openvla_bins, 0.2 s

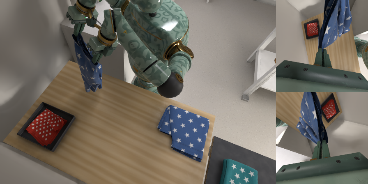R -266 -261 759, -48 49 73, -67 34 -66, 5. L -180 -138 737, -48 48 74, 67 -35 66, 3. Base. Camera 1090, 5 -50 -86

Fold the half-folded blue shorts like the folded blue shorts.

128 128 128 128 128 128 0 128 128 128 128 128 128 12 128 128 128
